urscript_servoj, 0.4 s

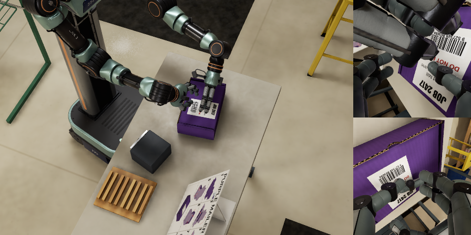R joints 22 -8 83 29 -94 -90, 563 -37 128, 13 61 -78, -18 79 59, 20, tips 0 -19 145, 12 18 146, -12 18 147. L joints 30 -11 60 39 -74 -62, 621 -36 109, 22 -74 -63, -39 53 -75, 50, tips 0 31 145, 12 -36 146, -12 -36 147. Torso joints 809. Base. Camera 1200 -893 1767, -33 39 -86, 80 60 -3
servoj([0.3885, -0.1481, 1.4509, 0.5121, -1.6378, -1.5747]) # right
rq_move(215) # right
set_thumb([0.000, -0.019, 0.145]) # right
set_index([0.012, 0.018, 0.146]) # right
set_middle([-0.012, 0.018, 0.147]) # right
servoj([0.5309, -0.1994, 1.0483, 0.6737, -1.2891, -1.0846]) # left
rq_move(154) # left
set_thumb([0.000, 0.031, 0.145]) # left
set_index([0.012, -0.036, 0.146]) # left
set_middle([-0.012, -0.036, 0.147]) # left
set_torso([0.809])
set_base([0.000, 0.000, 0.0000])

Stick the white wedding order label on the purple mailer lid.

servoj([0.3896, -0.1459, 1.4472, 0.5156, -1.6363, -1.5746]) # right
set_thumb([0.000, -0.018, 0.145]) # right
set_index([0.012, 0.019, 0.146]) # right
set_middle([-0.012, 0.018, 0.146]) # right
servoj([0.5338, -0.1981, 1.0261, 0.6823, -1.2746, -1.0975]) # left
rq_move(120) # left
set_thumb([0.000, 0.048, 0.146]) # left
set_base([0.000, 0.000, 0.0001])
